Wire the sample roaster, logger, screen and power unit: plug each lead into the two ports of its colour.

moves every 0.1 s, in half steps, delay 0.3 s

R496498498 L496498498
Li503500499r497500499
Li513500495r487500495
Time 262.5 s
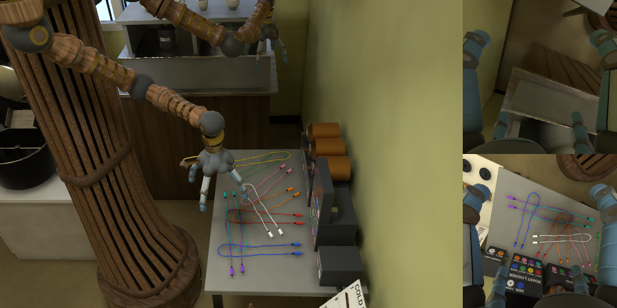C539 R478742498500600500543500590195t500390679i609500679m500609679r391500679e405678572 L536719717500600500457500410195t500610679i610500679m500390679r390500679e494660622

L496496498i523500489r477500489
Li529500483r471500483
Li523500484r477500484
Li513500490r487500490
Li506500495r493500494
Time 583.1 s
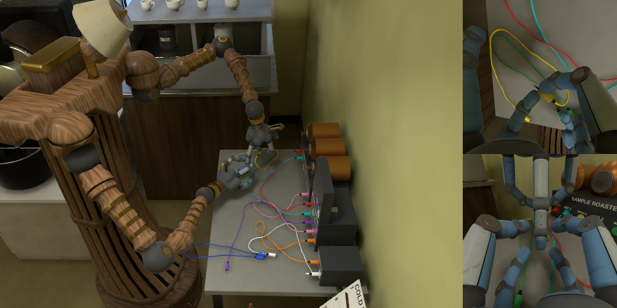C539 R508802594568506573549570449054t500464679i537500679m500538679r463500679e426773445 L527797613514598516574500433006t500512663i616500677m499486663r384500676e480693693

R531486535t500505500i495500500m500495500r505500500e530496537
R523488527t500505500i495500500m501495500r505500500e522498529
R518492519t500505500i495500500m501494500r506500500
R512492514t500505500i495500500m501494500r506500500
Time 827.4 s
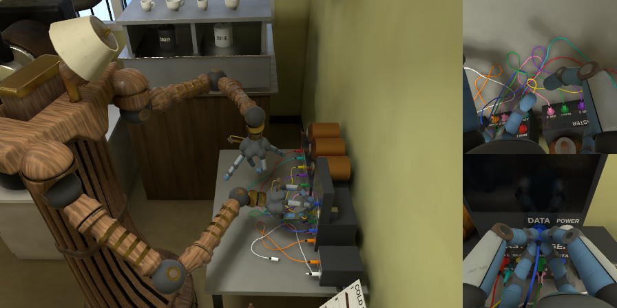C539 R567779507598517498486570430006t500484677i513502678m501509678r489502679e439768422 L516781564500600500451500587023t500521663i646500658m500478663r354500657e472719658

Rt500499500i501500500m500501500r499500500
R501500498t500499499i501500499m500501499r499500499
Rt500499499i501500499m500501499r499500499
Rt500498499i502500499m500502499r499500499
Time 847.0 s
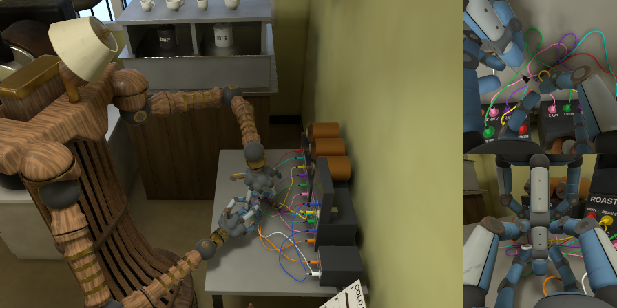C539 R512799528567495574555571455047t500469679i533500679m500536679r470500679e384798406 L523797540514598515426500567006t500512662i616500677m500487662r384500677e490725631

R513494514t500505500i495500500m500495500r505500500
R508494512t500505500i495500500m500495500r505500500 L496498498
R506496507t500505500i494500500m500495500r506500500
R503498503t500505500i494500500m500495500r505500500
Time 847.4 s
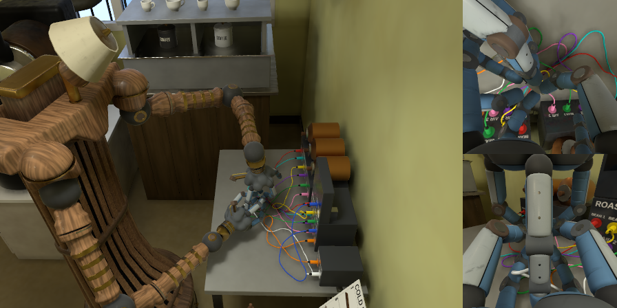C539 R518798534567495574554571455035t500475679i527500679m500530679r476500679e393797410 L523797540514598515426500567006t500512662i616500677m500487662r384500677e490725631

Rt500505500i494500500m500495500r506500500
Rt500506500i494500500m500495500r506500500
Rt500506500i493500499m500495500r506500500
Rt500501499i493500499m500495500r507500499
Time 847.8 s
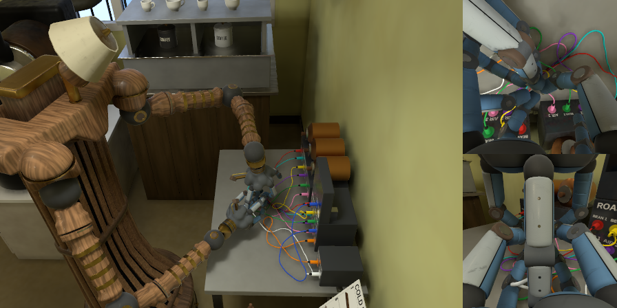C539 R519797535567495574555571455024t500481679i521500680m500524679r482500679e396797411 L524797540515598515426500567006t500512662i616500677m500487663r384500677e490726631

Ri496500499m500494500r501500499
Ri499500499m500494500
Rm500494499
Ri499500499m500494500
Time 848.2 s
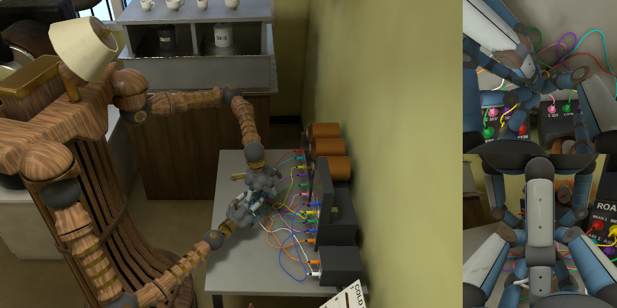C539 R519797535567495574555571455015t500483680i516500680m500519679r486500681e395797412 L524797540515598515426500567005t500512662i616500677m499487662r384500677e490726631

Ri498500499m500498499r502500499 Lt500485487m501524479
Rt500506497i490500495m500492495r510500495 Lt500497498m500505497
Rt500512494i482500490m500484489r518500490 Lt500501500m500499500
Rt500516491i476500485m500478485r524500485 Lt500501500
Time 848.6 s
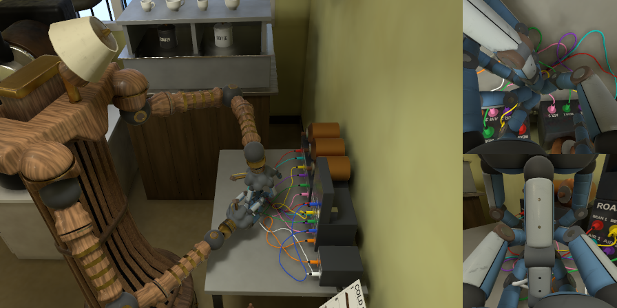C539 R519797535568495574555571455011t500483679i517500680m500514680r486500680e396797412 L524797540515598515426500567005t500512662i616500677m499487662r384500677e490726631

R498498499 Lt500502499m500498499
Ri477500486 L494498498t500503499m500498499
Rm500479487 Lt500508499i510500495m500493499r490500495
Lt500509500i517500491m500494500r483500491
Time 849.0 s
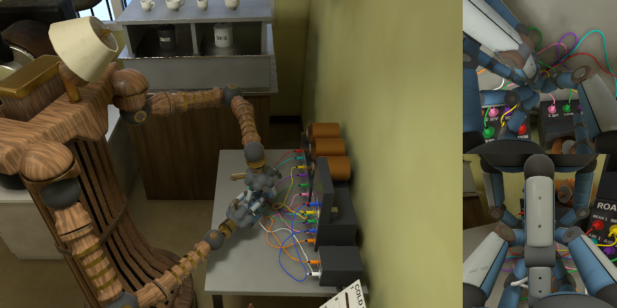C539 R519797535567495574555571455008t500484678i515500679m500512678r488500679e396797412 L524797540514598515426500567009t500513663i616500677m499485663r384500677e490726631

Lt500508501i523500486r483500490
Lt500503501r484500489
Lt500499501i514500490r486500489
Li514500489r489500492
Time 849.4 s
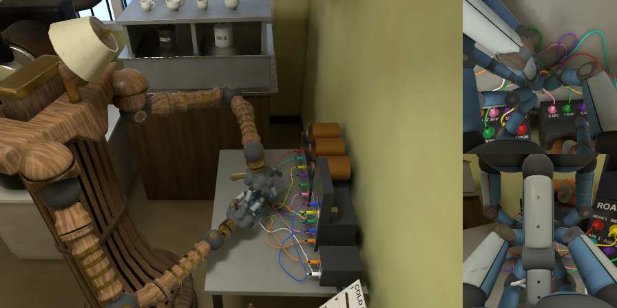C539 R519797535568495574554571455008t500484678i515500679m500512678r488500679e396797412 L523797540514598515426500567023t500522662i627500672m499480662r372500671e490726631

L498496499t500498500i515500488r493500495
L506494507i516501486
L519486521i518501484r499500499
L536474542i517501485
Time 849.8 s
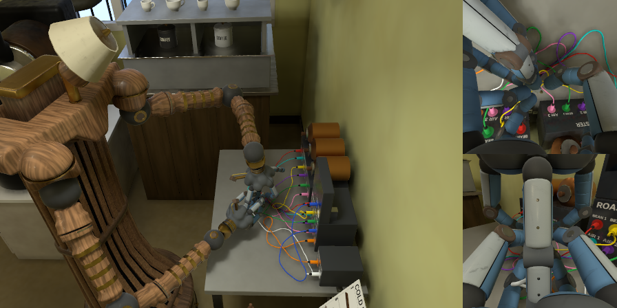C539 R519797535568496574554571454008t500484678i515500679m500512678r488500679e396796411 L524797541515598516426500567024t500522663i632500669m499479662r356500659e490725631

R499494497503502499500 L547458553i513500488
R504486486501508503500 L544436549i503500497e490456528
R512474472498516504500e519472471 L532416538i497500503
R521458452497526507500e534450456 L519404521500500500500
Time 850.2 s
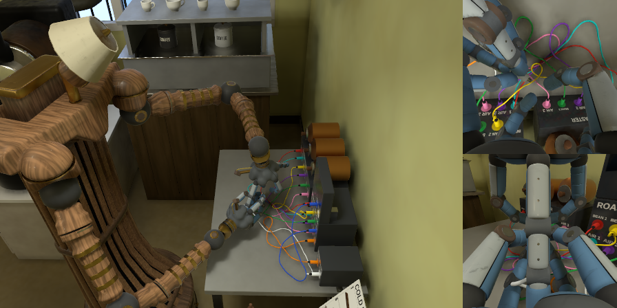C539 R519797535568496573554571454008t500484678i515500679m500512678r488500679e397796411 L530793547515598516426500567023t500521663i648501656m499479662r355500659e488724635

R530446437495536511500e548432449 L500414515499500502500e495450511
R535438428494540513500e557424453 L472450525496500505500i501501499e480448531
R541434424494542513500e558430466 L447494538494504508500i501504499e465476550
R547428422497544516500e562434479 L430542546493508510500i496510504e458522556
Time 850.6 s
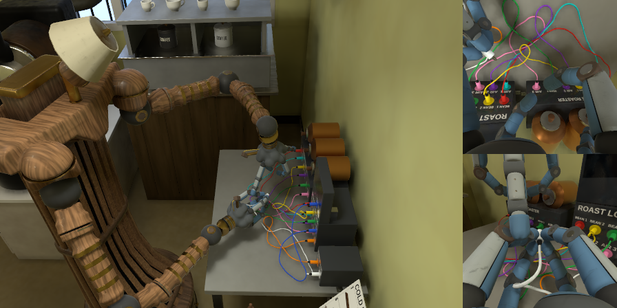C539 R524791528578500562543572446008t500484678i515500679m500512678r488500679e400791405 L536775554514598514425501567023t500521663i648497656m499479662r356500659e486713640

R540436432495542517500e561440494 L433564543492506509500i498503502e457548555
R544440429494544515500 L436570542492502509500i500501500e450556555
R550452434494542513500 L438568538492502509500e451554548
R562482446496540514500 L439562535492502509500i501499499
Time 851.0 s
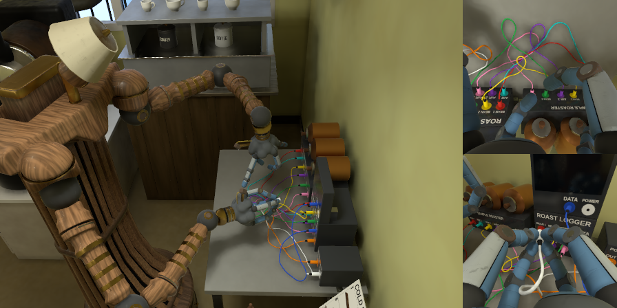C539 R533778511593511535517573433007t500485678i515500679m500512678r488500679e411776397 L525777562508599508426501567023t500521663i645500658m499479662r356500659e479709650

R563508464497536512500 L448554530494500508500
R547516483497528507500 L464536522
R526516496497518503500 L477520512499500502500i502500498
R509508500 L488506503
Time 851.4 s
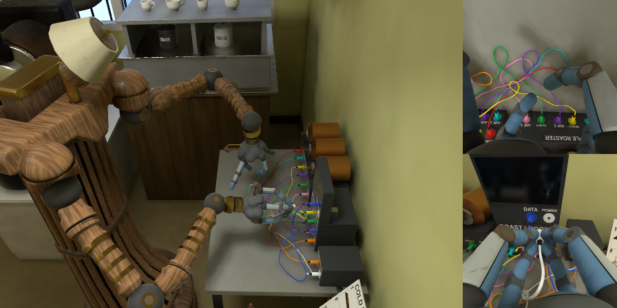C539 R546772497597522507489570430007t500485678i515500679m500512678r488500679e423769402 L512791570502600501426500568023t500521663i645500659m499479662r356500659e467721662

R499500497500502500500
R497498497
R498498499
hold
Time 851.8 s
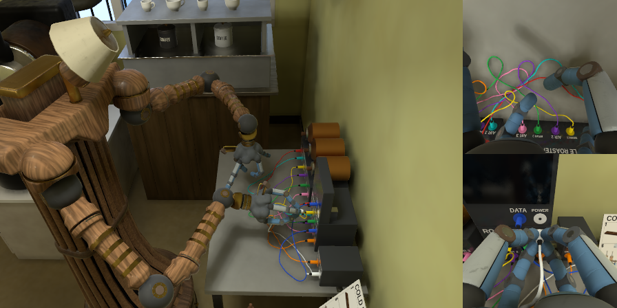C539 R551775496597524496480568430007t500485678i515500679m500512678r488500679e430769409 L509796573500600500426500568023t500521663i644500659m499479662r356500659e462725666

hold
hold
R505498498501500498500
R517500496500500496500
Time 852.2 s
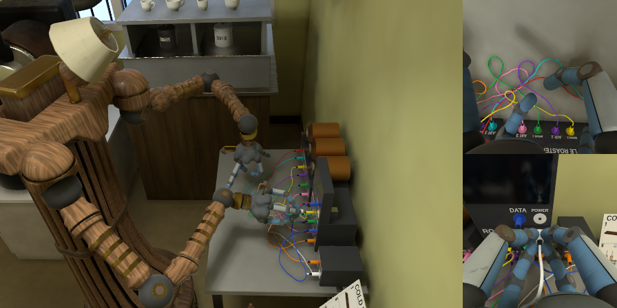C539 R551775496597524496480568430007t500485678i515500679m500512678r488500679e430769409 L509796573500600500426500567023t500521663i644500659m499479662r356500659e462725666

R528500495499498493500
R537500496500498489500
R534504497
R527508499501500494500
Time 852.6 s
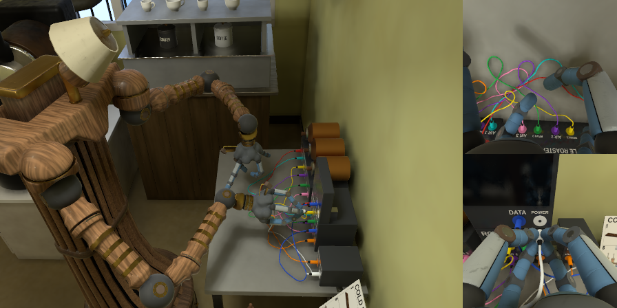C539 R554775496597522496481569430007t500485678i515500679m500512678r488500679e430769410 L509796573500600500426500567023t500521663i644500659m499479662r356500659e462725666

R519506497
R510508498
R508508497
R507508499
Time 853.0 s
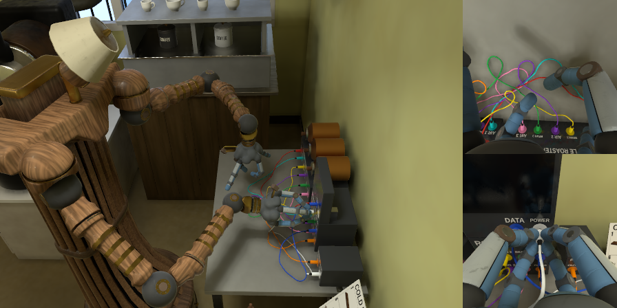C539 R562776495598517496485570430007t500485678i515500679m500512678r488500679e432769412 L509796573500600500426500567023t500521663i644500659m499479662r356500659e462725666

R504504500
R503502499
R503502497
R505504498
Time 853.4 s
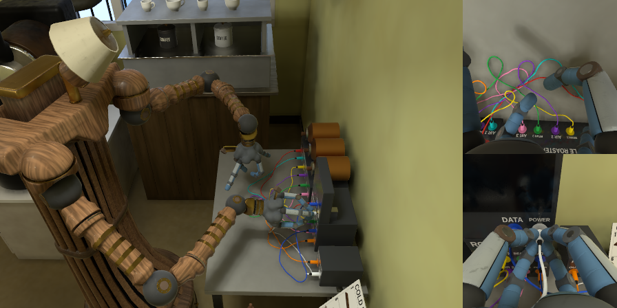C539 R564778495599517496485570430007t500485678i515500679m500512678r488500679e433769413 L509796573500600500426500567023t500521663i644500659m499479662r356500659e462725666

R505504498
R507504499
hold
hold
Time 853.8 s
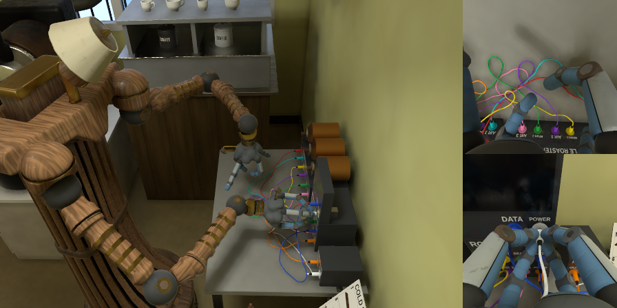C539 R564779495599517496486570430007t500485678i515500679m500512678r488500679e433769414 L508796573500600500426500567023t500521663i644500659m499479662r356500659e462725666

hold
hold
R506502496t500518489i472500482m500474482r528500481
R509502495t500530479i457500465m500459465r543500464
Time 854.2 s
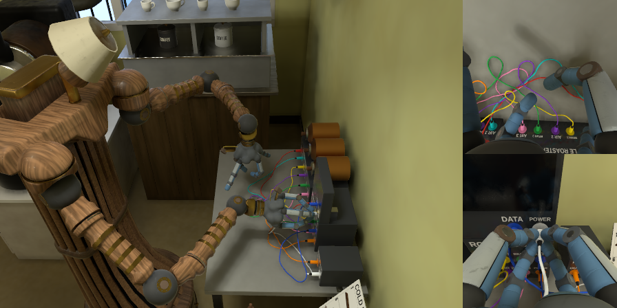C539 R565779495599516496486570430007t500485678i515500679m500512678r488500679e433769414 L509796573500600500426500568023t500521663i644500659m499479662r356500659e462725666

R511502496t500537470i449500451m500450451r551500449
R515502496t500537470i448500450m500450450
R519504495
R524504495
R524506495
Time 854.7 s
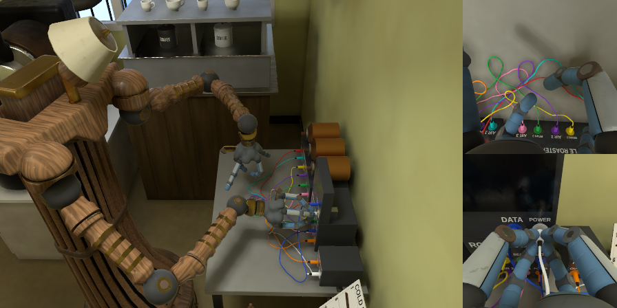C539 R565779495599516496486570430006t500486678i514501678m500512678r489501678e433769414 L508796573500600500426500567023t500521663i644500659m499479662r356500659e462725666

R524504495
hold
R522504494
R511504494
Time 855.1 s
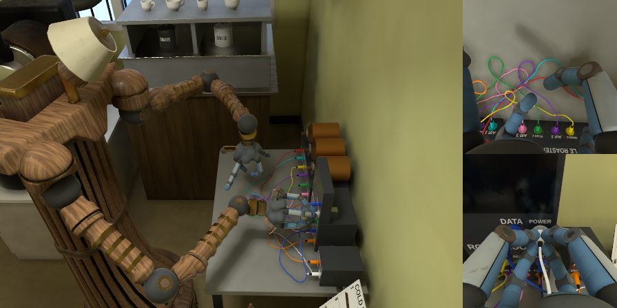C539 R567779495599516496486570430005t500487677i514502678m500512678r489502678e434769415 L508795573500600500426500568023t500521663i644500659m499479662r356500659e462725666

R502502494
R500502496
R497502497
hold
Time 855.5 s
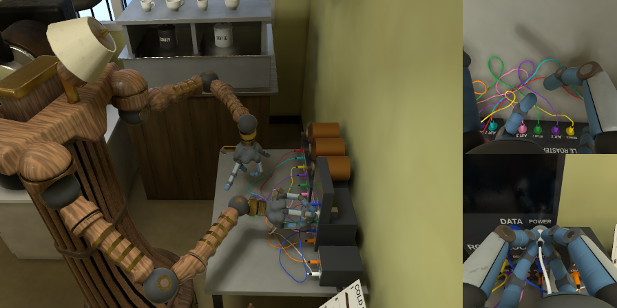C539 R566779495599516496486570430005t500487677i514502678m499512678r489502678e434769415 L508796573500600500426500568023t500521663i644500659m499479662r356500659e462725666

hold
R501502498t500530476i454498459m500455458r545499457 L496482500t500506500m501494500
Rt500507491i482499483m500483483r517499483 L494462499t500511500m501489500
R502502496t500478500i519499499m500521499r478499499 L492434499t500514504m500484507e503466503
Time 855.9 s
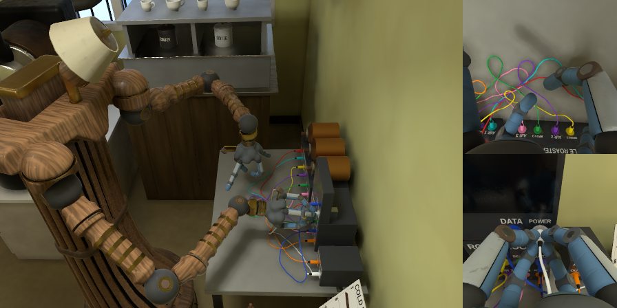C539 R566779495599516496486570430006t500486677i514502678m500512678r489501678e434769415 L509796573500600500426500567023t500521663i644500659m499479662r356500659e462725666

Rt500467502i533499501m501536502r464499501 L490412498t500513508m500486509e505450504
Rt500465504i538500504m501542504r459500503 L487400499t500508507m500491507e506446502
R494498499t500483502i524500503m500525503r465500502 L487402499e508448497
R494494499i508500501m500508501r477500500e503502503 L492424499e506458496
